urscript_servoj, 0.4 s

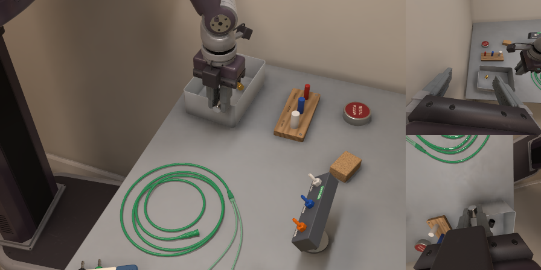R joints -18 74 3 77 2 26 120, 501 -44 89, -2 1 -100, -97 23 2, 18. L joints -2 10 55 123 0 -60 163, 418 178 275, 78 -2 -63, -21 -95 -22, 94. Torso joints 874. Camera 692 -868 843, -19 68 -71, 97 23 -4
servoj([-0.3112, 1.2956, 0.0532, 1.3412, 0.0330, 0.4620, 2.0868]) # right
rq_move(206) # right
servoj([-0.0306, 0.1819, 0.9552, 2.1509, -0.0003, -1.0410, 2.8496]) # left
rq_move(0) # left
set_torso([0.874])

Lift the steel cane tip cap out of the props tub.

servoj([-0.2775, 1.5446, 0.0011, 1.0712, 0.1151, 0.6292, 1.9854]) # right
rq_move(255) # right
servoj([-0.0326, 0.1816, 0.9556, 2.1514, 0.0021, -1.0416, 2.8494]) # left
